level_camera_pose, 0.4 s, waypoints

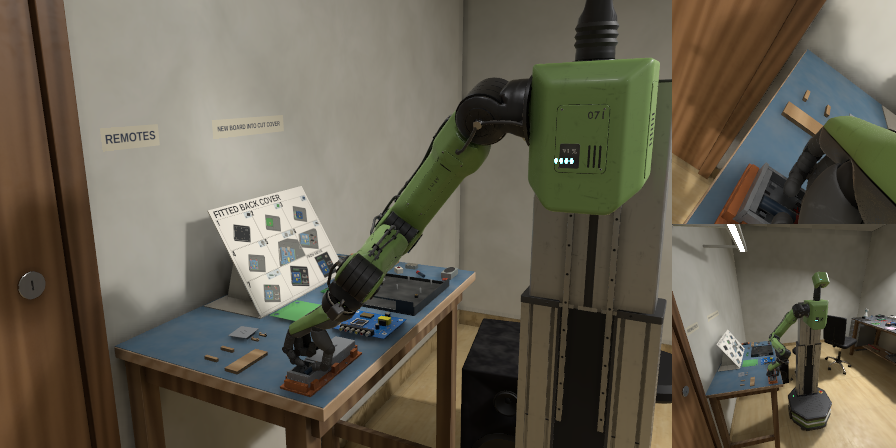R -67 505 987, -1 100 0, -86 0 51, 7, tips 17 31 107, 18 63 108, 6 43 70, -10 41 61. Base. Camera 534, -1 22 98, 100 3 0
R483626497499600500414500551007t500500500i500500500m500500500r500500500 B500500500

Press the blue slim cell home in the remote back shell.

R483625497499600500414499551002t500505500i500495500m500500502r500499505
